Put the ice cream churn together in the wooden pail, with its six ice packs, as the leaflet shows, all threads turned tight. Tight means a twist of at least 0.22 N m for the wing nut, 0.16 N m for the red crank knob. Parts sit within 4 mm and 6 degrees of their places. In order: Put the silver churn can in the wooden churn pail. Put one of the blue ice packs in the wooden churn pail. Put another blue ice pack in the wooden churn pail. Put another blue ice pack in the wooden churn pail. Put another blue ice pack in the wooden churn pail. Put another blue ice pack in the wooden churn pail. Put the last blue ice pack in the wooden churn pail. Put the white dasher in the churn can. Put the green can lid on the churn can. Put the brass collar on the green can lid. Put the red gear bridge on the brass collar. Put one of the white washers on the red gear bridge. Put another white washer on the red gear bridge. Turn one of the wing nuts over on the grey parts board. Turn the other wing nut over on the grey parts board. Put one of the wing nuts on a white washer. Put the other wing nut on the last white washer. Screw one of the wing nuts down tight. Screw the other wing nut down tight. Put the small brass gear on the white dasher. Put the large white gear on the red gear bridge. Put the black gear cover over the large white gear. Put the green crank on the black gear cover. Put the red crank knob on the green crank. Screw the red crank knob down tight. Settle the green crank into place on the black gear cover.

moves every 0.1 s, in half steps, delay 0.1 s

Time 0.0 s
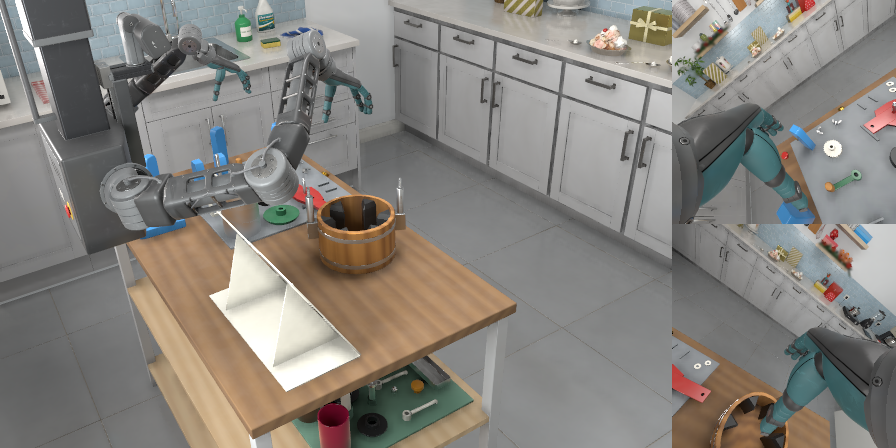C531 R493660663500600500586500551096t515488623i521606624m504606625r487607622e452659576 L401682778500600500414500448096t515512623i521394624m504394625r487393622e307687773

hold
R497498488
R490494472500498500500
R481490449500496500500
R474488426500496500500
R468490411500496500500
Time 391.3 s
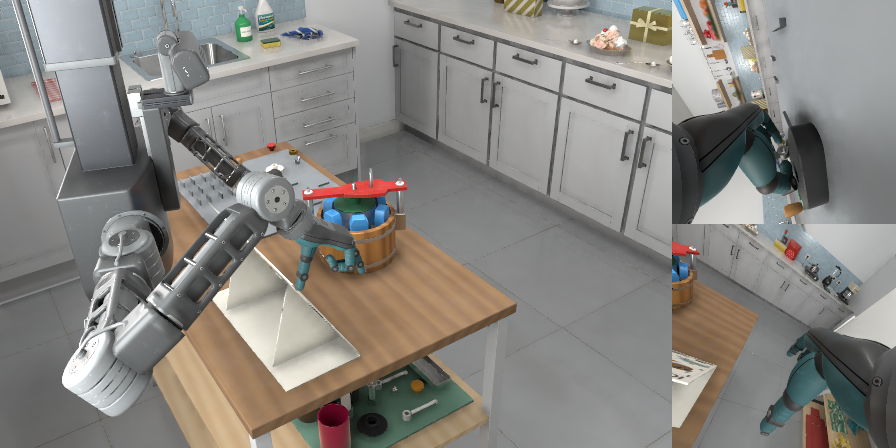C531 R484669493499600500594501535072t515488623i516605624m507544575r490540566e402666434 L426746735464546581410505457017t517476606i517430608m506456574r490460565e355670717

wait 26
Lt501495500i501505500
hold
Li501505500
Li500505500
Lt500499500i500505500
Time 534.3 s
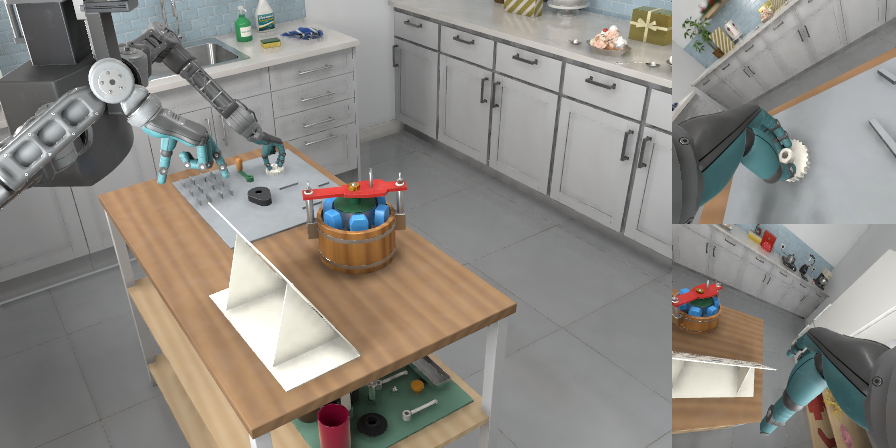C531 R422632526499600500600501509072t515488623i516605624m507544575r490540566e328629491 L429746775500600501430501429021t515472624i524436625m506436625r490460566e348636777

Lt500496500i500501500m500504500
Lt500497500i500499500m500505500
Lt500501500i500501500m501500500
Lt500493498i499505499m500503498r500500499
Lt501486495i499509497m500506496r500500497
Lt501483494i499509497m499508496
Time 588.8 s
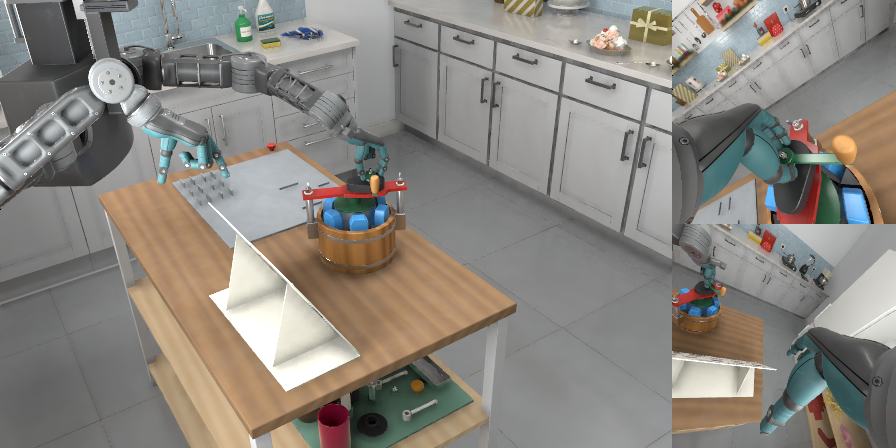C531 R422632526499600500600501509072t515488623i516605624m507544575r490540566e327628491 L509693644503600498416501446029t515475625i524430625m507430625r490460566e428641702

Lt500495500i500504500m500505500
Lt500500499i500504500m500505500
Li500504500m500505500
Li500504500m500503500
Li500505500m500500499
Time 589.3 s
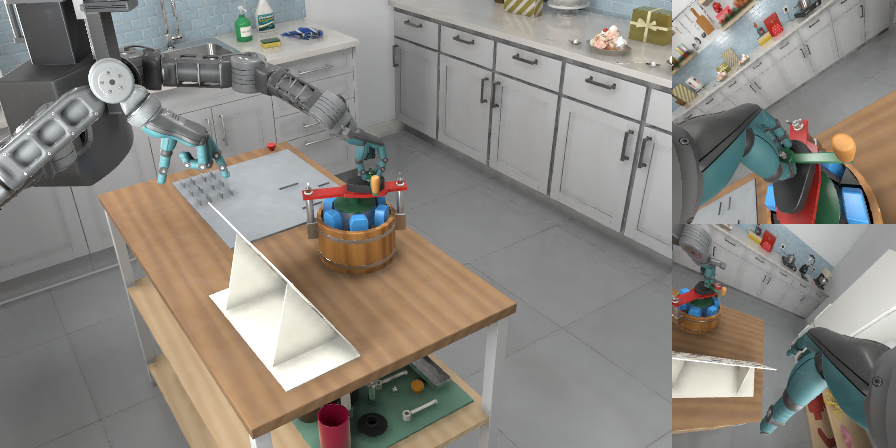C531 R422632526499600500600501509072t515488623i516605624m507544575r490540566e327628491 L509693644503600498416501446022t515474624i524436625m507437626r490460566e428641702

Lt500501500i500505500
Li500505500
Lt500496499i499501499m500503499
Lt501491498i499503498m499505499r500500498
Lt501490498i499503498m499505499r500500497
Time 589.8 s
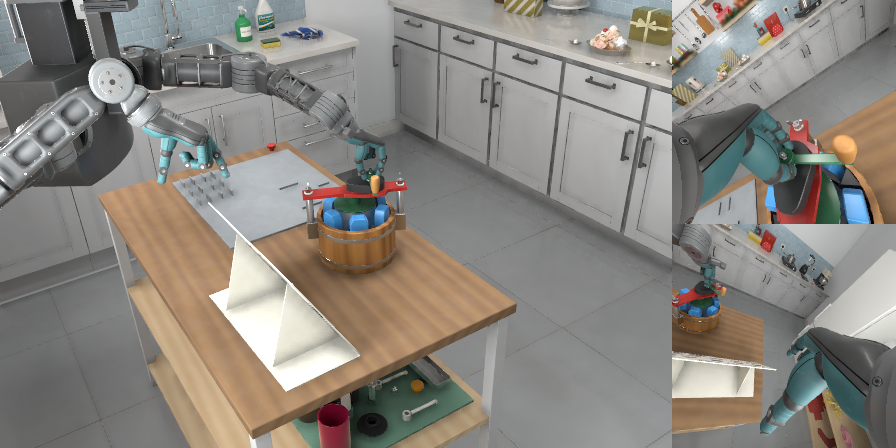C531 R422632526499600500600501509072t515488623i516605624m507544575r490540566e327628491 L509693644503600498416501446020t515474624i524440625m507437625r490460566e428641702

Lt501491498i499505498
Lt500489498i499506499m500506498r500500497
Lt500487497i499507498m500507497r500500497
hold
Lt500486497i499507498m500508498r500500497
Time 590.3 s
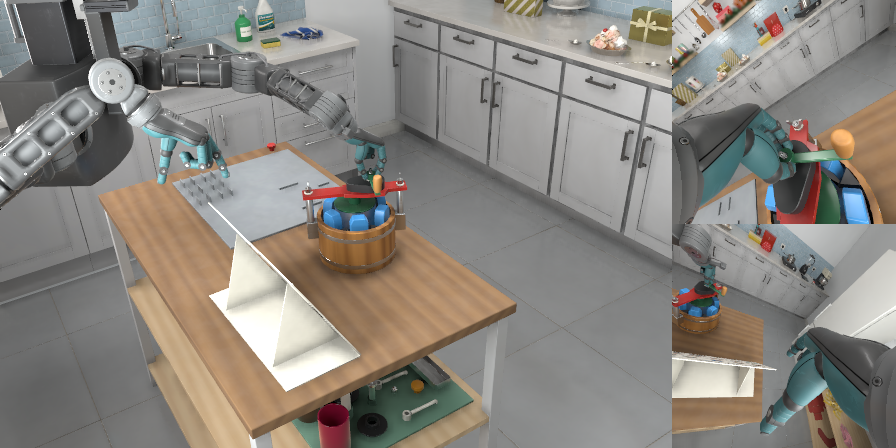C531 R422632526499600500600501509072t515488623i516605624m507544575r490540566e327628491 L509693644503600498416501446018t515472624i524440625m506438625r490460561e428641702

hold
L500500500500496500500m500508497r500499497
L501502502500490500500
L501502502500484500500
L501502504502484501500t501486496r500499499
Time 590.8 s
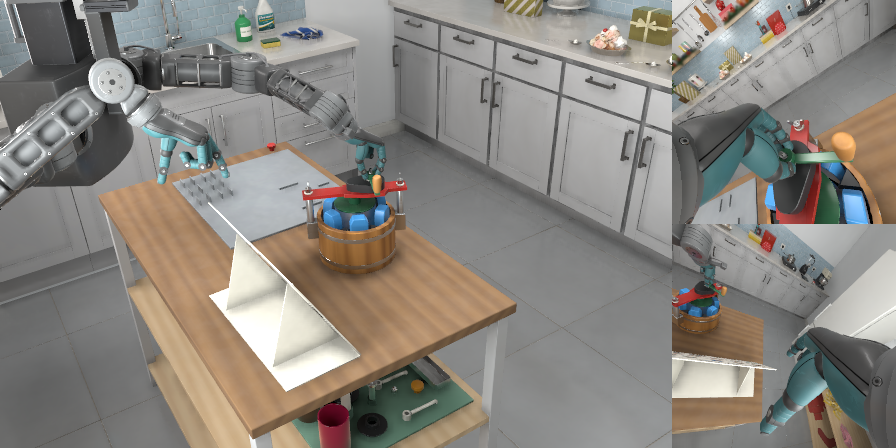C531 R422632526499600500600501509072t515488623i516605624m507544575r490540566e327628491 L509693644503600498419501442017t515472624i524441625m506439625r490459557e428641700

L501502504502486501500
Lt501484495r500499499
Lt501482494i498507497m500508496r499499499
Lt502480494i498508497m499509496
Lt502479493m499510496
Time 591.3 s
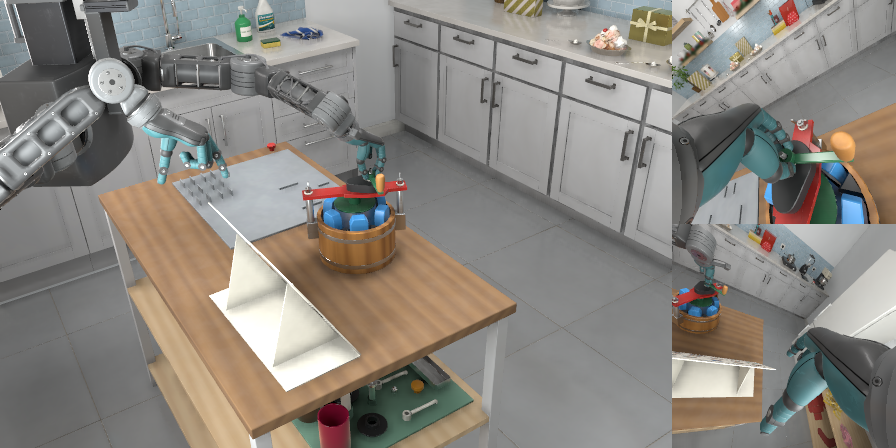C531 R422632526499600500600501509072t515488623i516605624m507544575r490540566e327628491 L509693644502600499424501435017t515472624i524442625m507439625r490457556e428641697

Lt501481494m499509496
Lt500491498i499503499m500504499
Lt500501500i500499500m501499500
Lt500503500i500497500m501497500
Lt500504500i500496500m501495500
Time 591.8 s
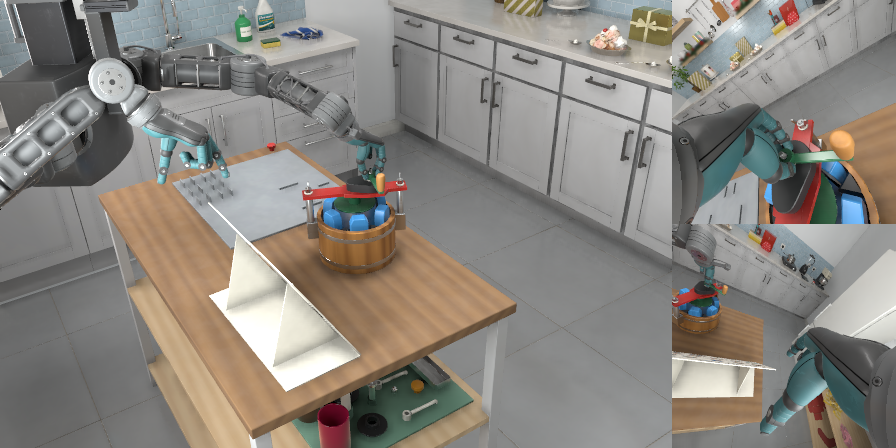C531 R422632526499600500600501509072t515488623i516605624m507544575r490540566e327628491 L509693644502600499424501435019t515474624i524440625m506438625r489457556e428641697

Lt500509500i501487500m500488500r501501503
Lt500509500i500487500m500490500r501502506
Lt500504500i500491500r501502508
Lt500499500
Lt500497500r500500504
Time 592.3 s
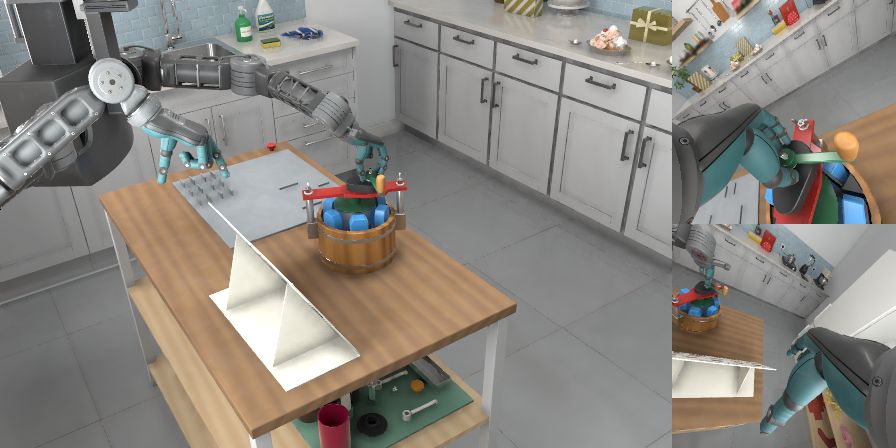C531 R422632526499600500600501509072t515488623i516605624m507544575r490540566e327628491 L509694645502600500424501435041t515483624i524427625m506427625r490459563e428641698

hold
Lr500500502
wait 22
Lt500495500i500504500m500504500
hold
Li500504500m500504500
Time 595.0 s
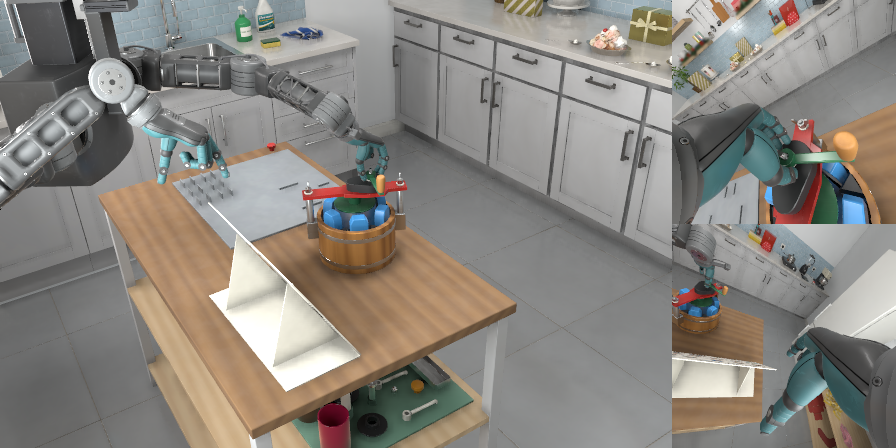C531 R422632526499600500600501509072t515488623i516605624m507544575r490540566e327628491 L509694644502600499424501436032t515477624i524429625m506429625r490459566e428641698

Lt500496500i500504500m500504500
Lt500496500i500504500m500504500
Lt500501500i500504500m500504500
Li500504500m500504500
Li500504500m500504500
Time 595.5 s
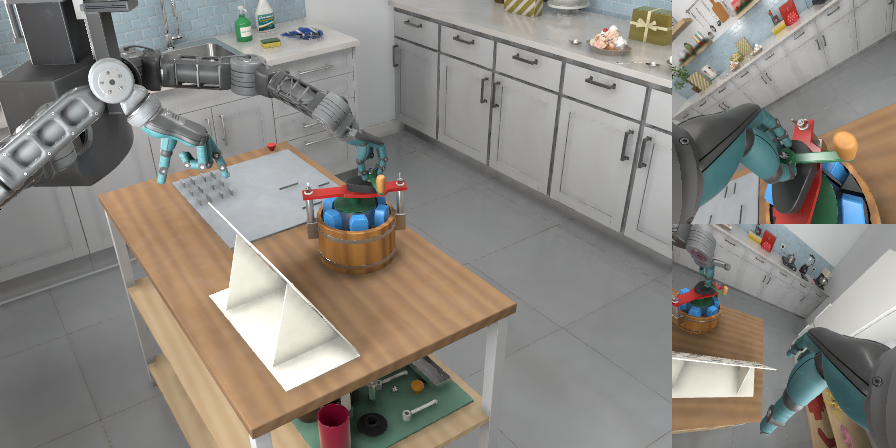C531 R422632526499600500600501509072t515488623i516605624m507544575r490540566e327628491 L509694644502600499424501436026t515476624i524435625m506435625r490459566e428641698

Li500504500m500504500
Li500504500m500504500
Li500504500m500504500
Li499504500m500504500
Li499505500m500499500
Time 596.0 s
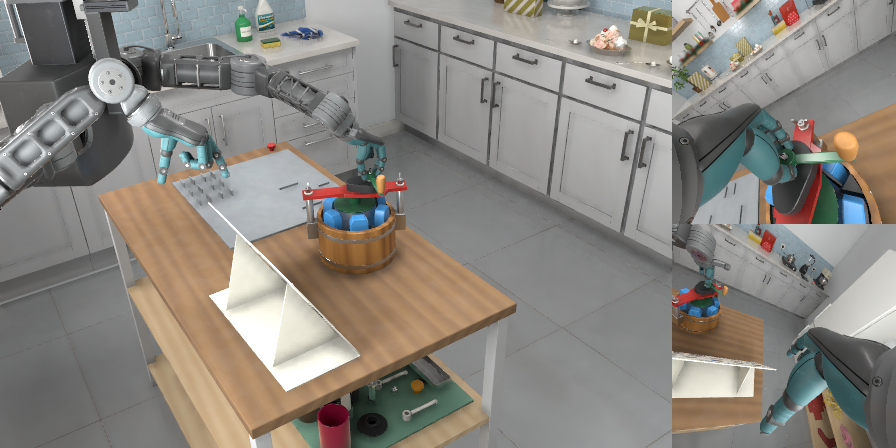C531 R422632526499600500600501509072t515488623i516605624m507544575r490540566e327628491 L509694645502600500424501435021t515477624i524440625m506440625r490459566e428641698

Lt500493499i499502499m500502499
Lt501485497i499505498m499505497r500500497
Lt501483496i499506497m499507497
Lt501488497m500506498
Lt501487497i498507498m500506498r500500497
Li498507498
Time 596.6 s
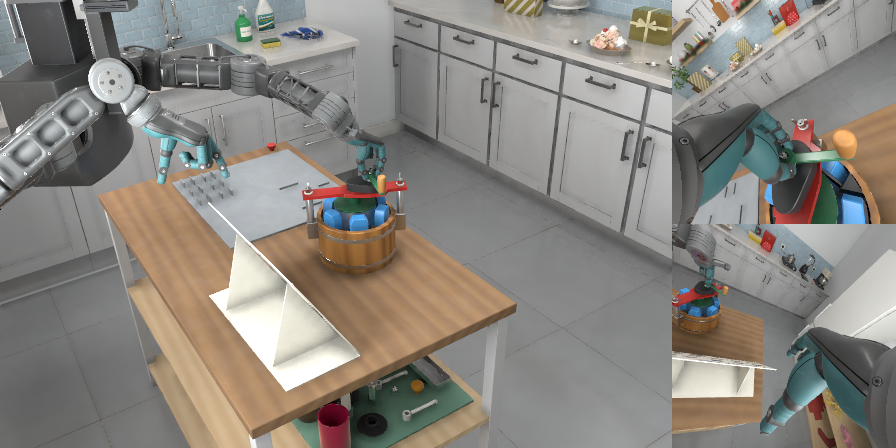C531 R422632526499600500600501509072t515488623i516605624m507544575r490540566e327628491 L509694644502600500424501436018t515474624i524441625m506441625r490459563e428641698

Lr500500497
Lt501486496i499508497m500506497r500500497
hold
L501500502500506500500r500499497
L501498504502518499500
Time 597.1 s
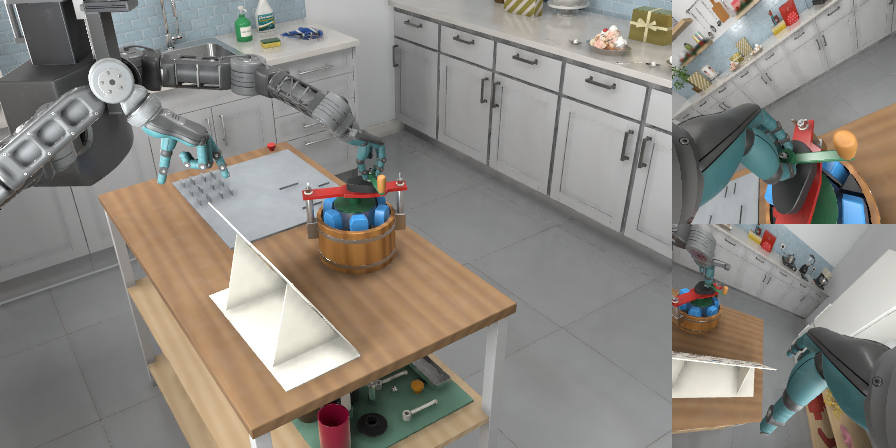C531 R422632526499600500600501509072t515488623i516605624m507544575r490540566e327628491 L509694644502600499422501437017t515474624i524442625m506441624r490459558e428641698

L504498505502518499500
L503500503500510500500t501485496r499499499
Lt501482495i498508497m500507497
L501498504t501480494i498509497m500508497
Lt501479494r500499499
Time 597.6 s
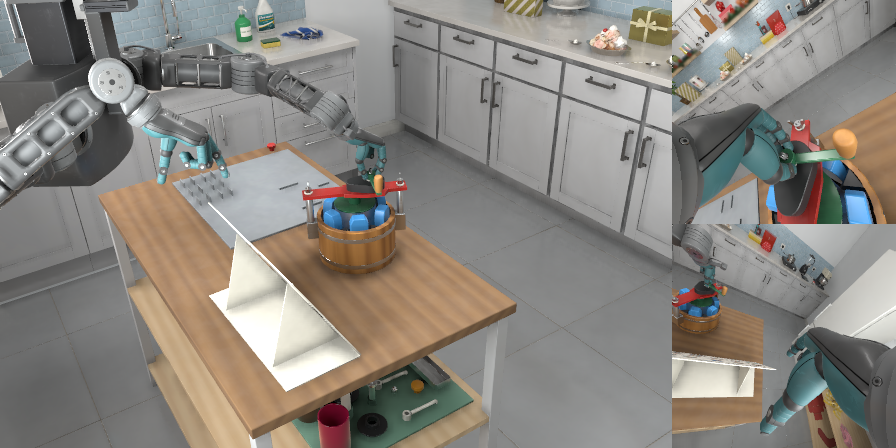C531 R422632526499600500600501509072t515488623i516605624m507544575r490540566e327628491 L509694645502600500417502444017t516474624i524442625m507442624r489458557e428641701

Lt501482495i498508497m499507497
Lt500493499i499503499m500503499
Lt500501500i500499500m500499500r500501501
Lt500503500i500497500m500497500
Lt500504500i500495500m500495500
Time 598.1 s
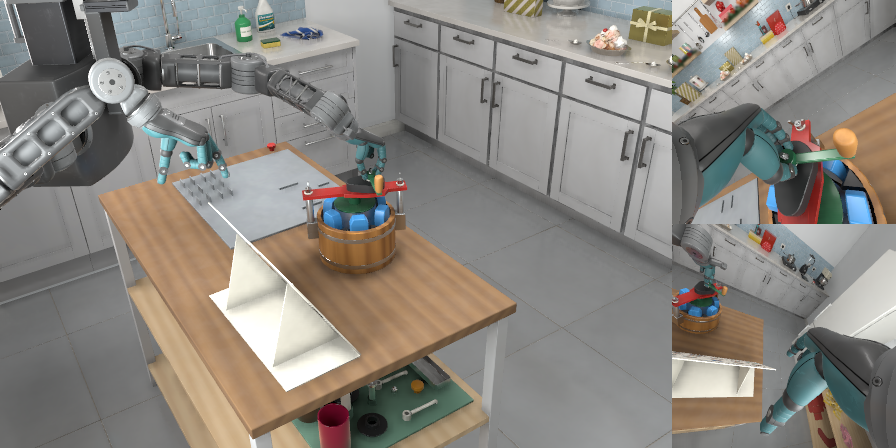C531 R422632526499600500600501509072t515488623i516605624m507544575r490540566e327628491 L509693645502600500417502444020t516476624i524441625m507441625r490457556e428641701

Lt499508500i501486500m500487500r500501503
Lt499508499i500488500r500501505
Lt499504500r500501505
Lt500497500m500497500r500501506
hold
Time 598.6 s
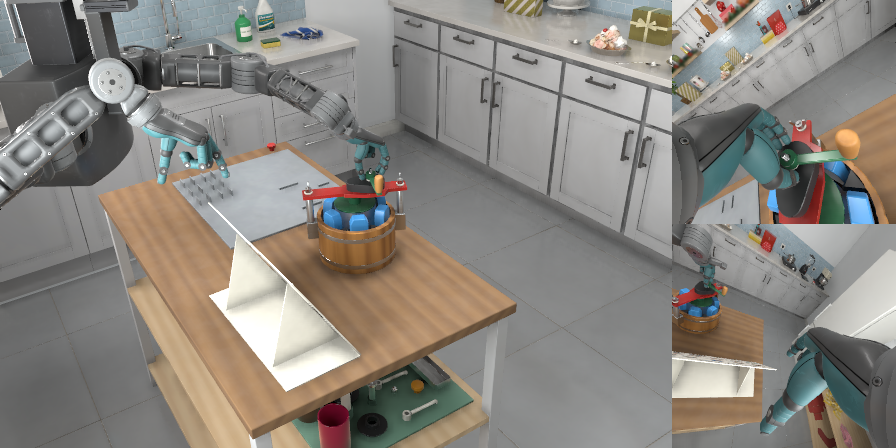C531 R422632526499600500600501509072t515488623i516605624m507544575r490540566e327628491 L509693645502600500417502444042t515484624i524427625m507428625r490459562e428641701

hold
Lr500500502
hold
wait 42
L500478500t500505500i500495500m500494500e502480501
L499452502t500506500i500494500m500493500e502474506
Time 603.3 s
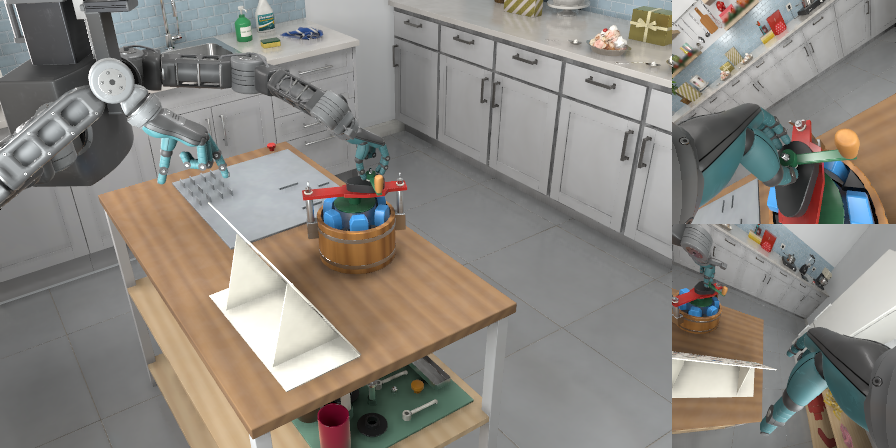C531 R422632526499600500600501509072t515488623i516605624m507544575r490540566e328628491 L509692645502600500417502444039t515480624i524426625m507426625r490460566e428639701

L494434516500498500500e500468521
L483436534500496500500e497472540
L469462565500490500500e492484567
L459490589500486500500
L452508599501486502500
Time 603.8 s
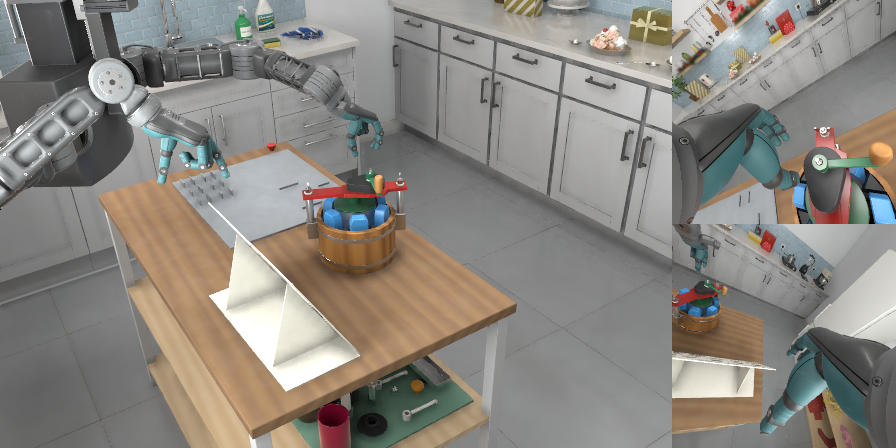C531 R422632526499600500600501509072t515488623i516605624m507544575r490540566e328629491 L503680658503600500421502439050t515486624i524421625m507420625r490460566e426634716

L452512599501486502500
L452514601501484502500
L452516601501484502500e458504585
L452516599501484502500e455500580
L452516599501482502500e451502575
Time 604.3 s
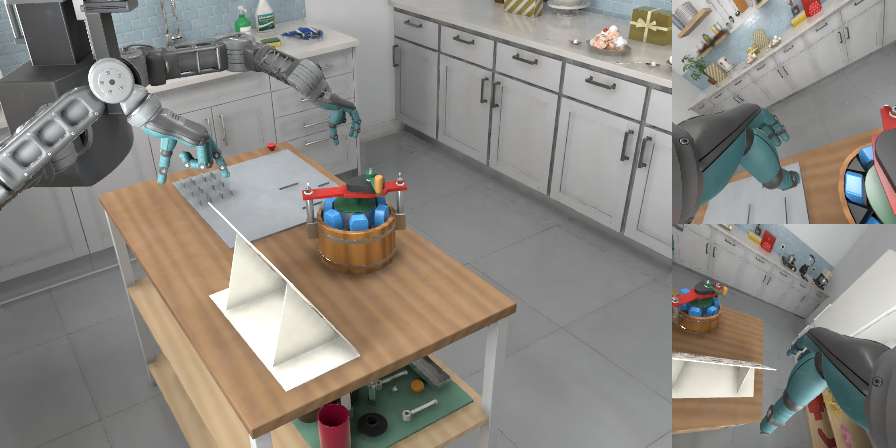C531 R422632526499600501600501509072t515488623i516605624m507544575r490540566e327628491 L490683685503600500431502428050t515486624i524421625m507420625r490460566e415636740

L452518599501480502500e446504572
L452518599501480502500
L454518599501480502500
L453520597501480502500
L453520597501480502500
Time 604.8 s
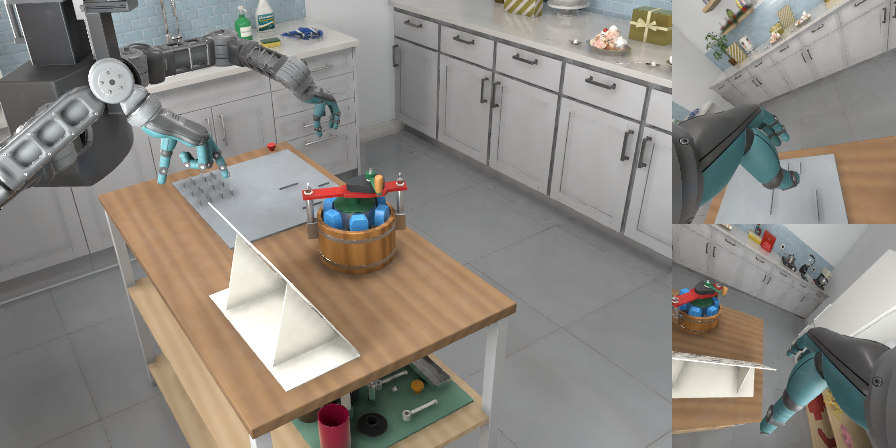C531 R422632526499600501600501509072t515488623i516605624m507544575r490540566e327628491 L478688710502600500444502417050t515486624i524421625m507420625r490460566e403637755

L454520599500478500500
L454520599500478500500
L453522597501478502500
L453524597501476502500
L455526596500476500500
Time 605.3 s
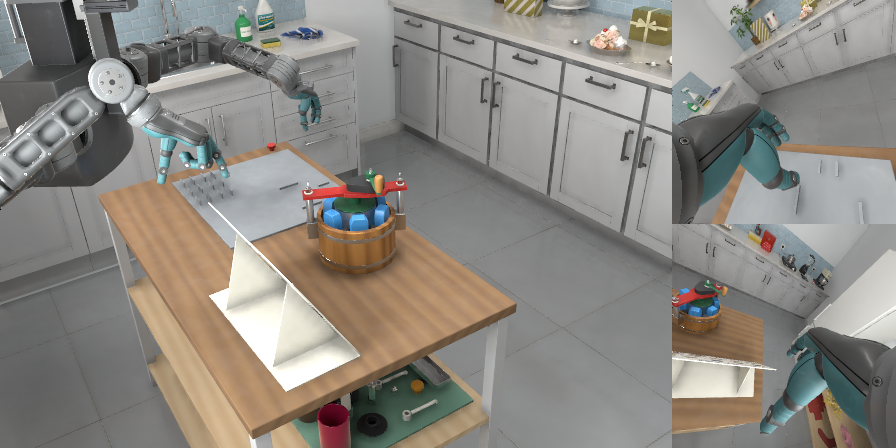C531 R422632526499600501600501509072t515488623i516605624m507544575r490540566e327628491 L465694737501600501462501407050t515486624i524421625m507420625r490460566e384638768

L453526597500478500500
L453526597500478500500
L453528597501478502500
L455528596501478502500
L455530596500478500500
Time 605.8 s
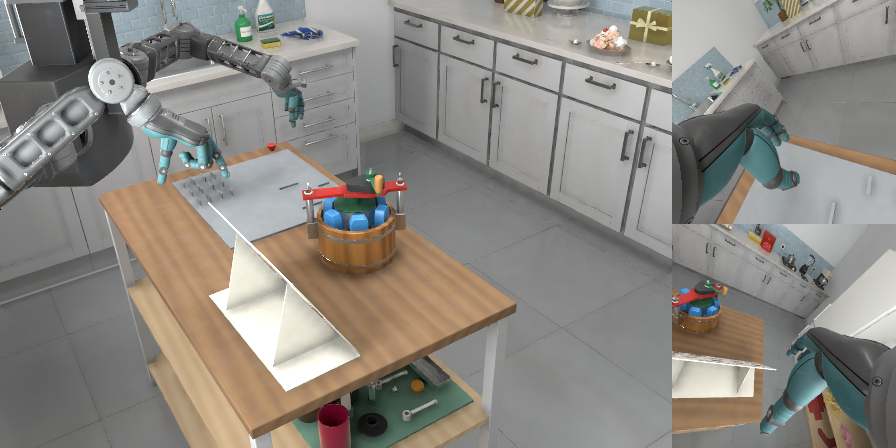C531 R422632526499600501600501509072t515488623i516605624m507544575r490540566e327628491 L450702766500600501485501401050t515486624i524421625m507420625r490460566e364634775

L455532594500478500500
L455534594500480500500
L455536594500482500500
L455540594500482500500
Re499500498 L456542592500482500500e478502502
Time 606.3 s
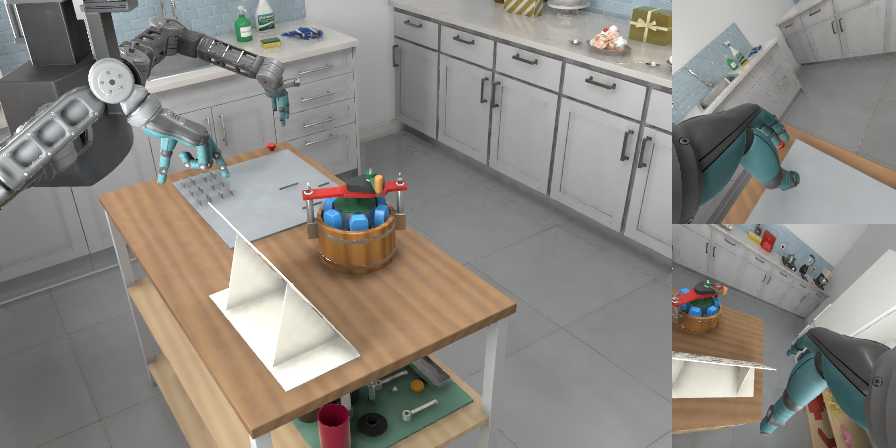C531 R422632526499600501600501509072t515488623i516605624m507544575r490540566e328628491 L438712792500600500503500400050t515486624i524421625m507420625r490460566e353631777

L457546590502482499500
L459548587502484499500
L458556585501484502500
L463564582500484500500
L468574570500486500500
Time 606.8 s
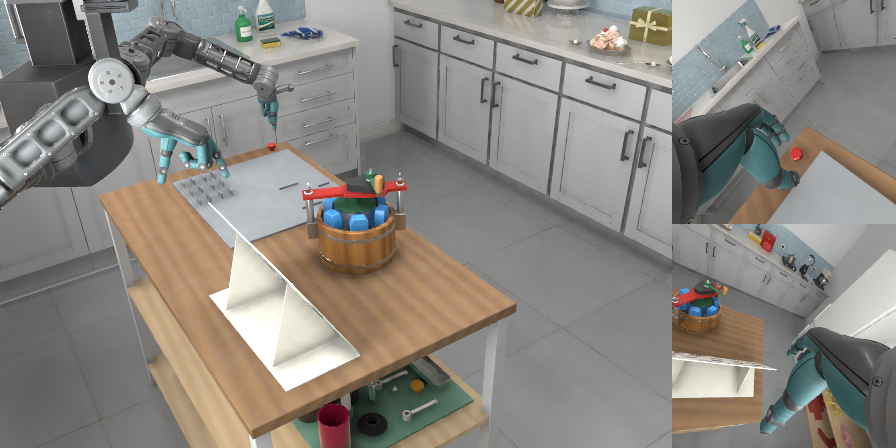C531 R422632526499600500600501509072t515488623i516605624m507544575r490540566e328628491 L426726816500600500519500402050t515486624i524421625m507420625r490460566e353633777

L473580556502488499500
L484570532502490499500
L493554512
L499528504500498500500
hold
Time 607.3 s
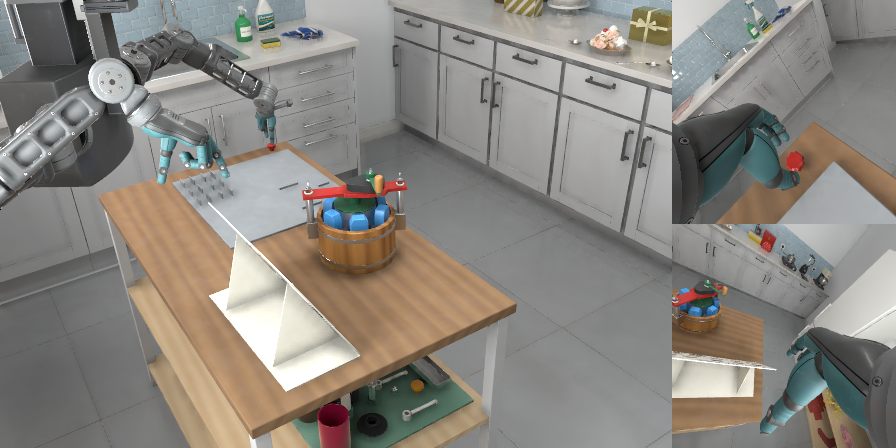C531 R422632526499600500600501509072t515488623i516605624m507544575r490540566e328628491 L422742824500600500526501403050t515486624i524421625m507420625r490460566e361638776

L500500500
hold
L499500498
hold
hold
hold
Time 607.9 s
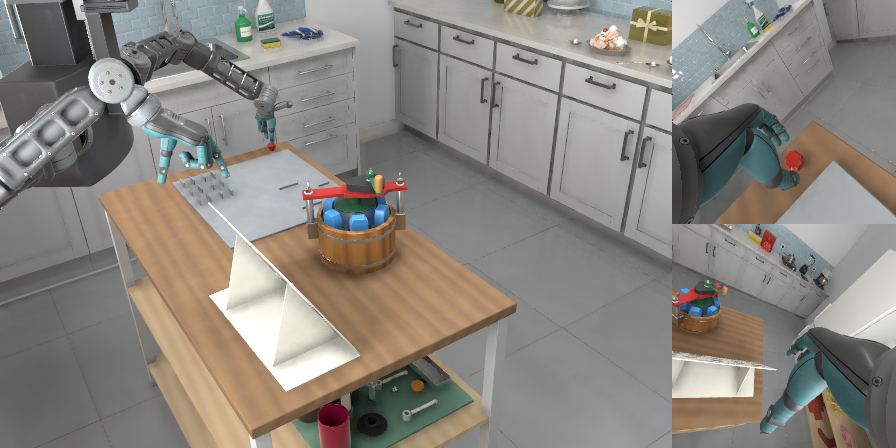C531 R422632526499600500600501509072t515488623i516605624m507544575r490540566e328628491 L422742824500600501526501404050t515486624i524421625m507420625r490460566e361638776

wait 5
L500502500
L500514500
L499524498
L501528498
L500524500
L498514501
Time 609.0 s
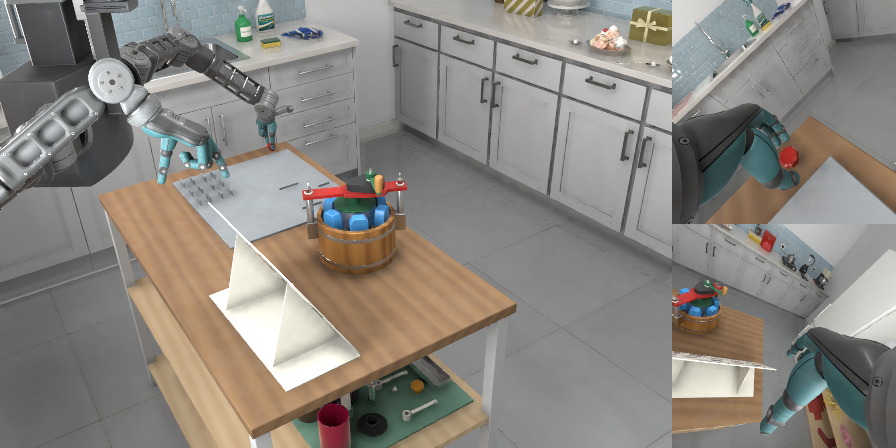C531 R422632526499600500600501509072t515488623i516605624m507544575r490540566e328628491 L422748824499600500526501404050t515486624i524421625m507420625r490460566e364640775

L500504500
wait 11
Lt500496500i500503500m500503500
Lt500494500i500505500m500504500
Lm500504500
Lt500496500i500505500m500504500
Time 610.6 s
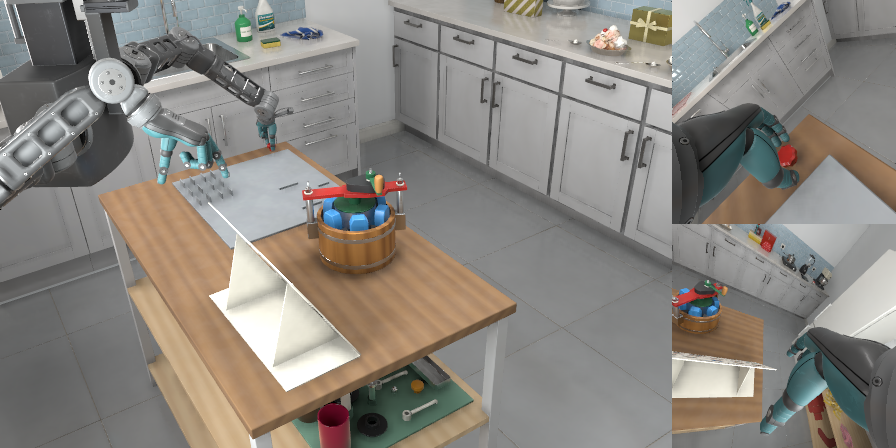C531 R422632526499600500600501509072t515488623i516605624m507544575r490540566e328628491 L422748824500600501526501404043t515482624i524424625m507423625r490460566e364641775

Lt500496500i500505500m500504500
Lm500504500
Lt500496500i500504500m500504500
Lt500496500i500504500m500504500
Lt499496500i500504500m500504500
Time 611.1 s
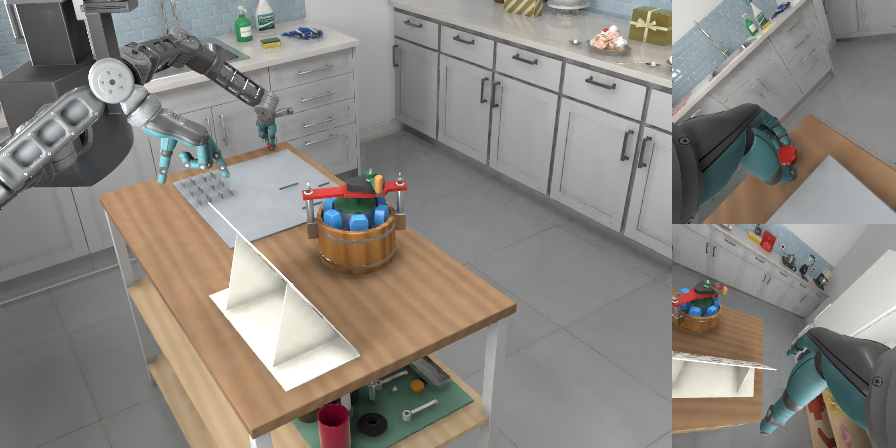C531 R422632526499600500600501509072t515488623i516605624m507544575r490540566e328628491 L422748824499600501526501404031t516476624i524431625m507429625r490460566e364641775

Lt499496500i500504500m500504500
Lt500501500i499500500m500504501
Lm500504501
Lt501497500i499502500m499500500
Lt501488498i500505499m500502499r500500498
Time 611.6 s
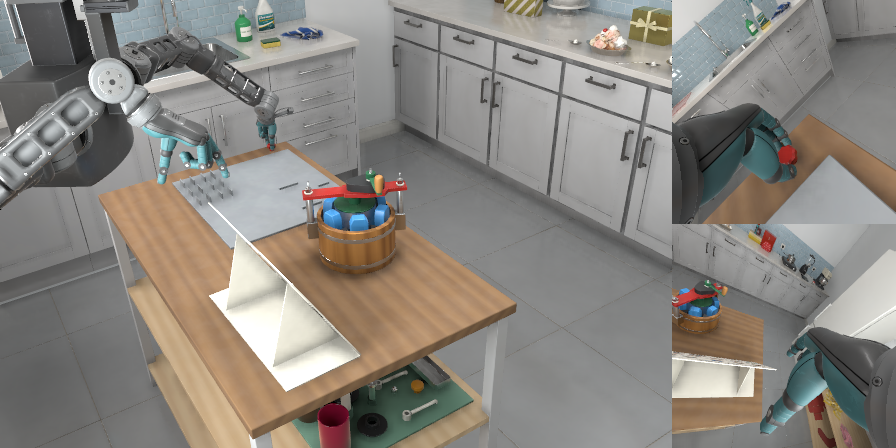C531 R422632526499600500600501509072t515488623i516605624m507544575r490540566e328628491 L422748824499600501526501404028t515476625i523433625m506434626r490460566e364641775

Lt500486497i500506499m500502498r500500497
Li500506498m500504498
Lt500488497i499507498m500505498r500500497
Lt501489497r500500497
hold
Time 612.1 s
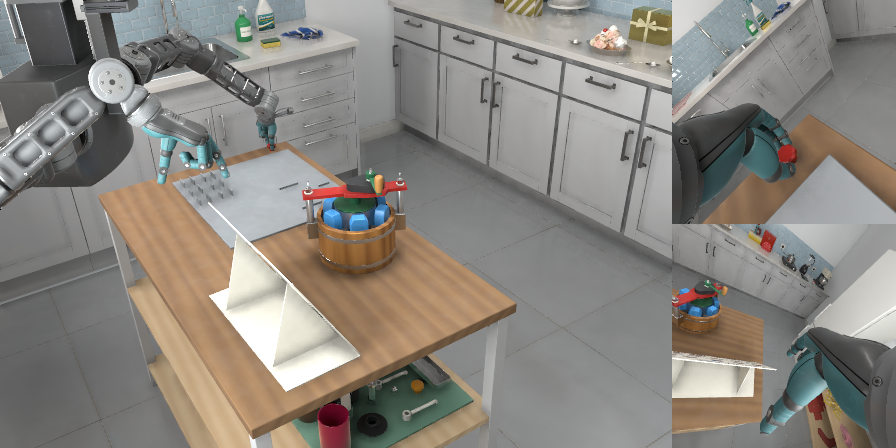C531 R422632526499600500600501509072t515488623i516605624m507544575r490540566e328628491 L422748824500600501526501404024t514472624i524433625m506434625r490460563e364641775

Lr500499497
hold
hold
Lr500499497
hold
hold
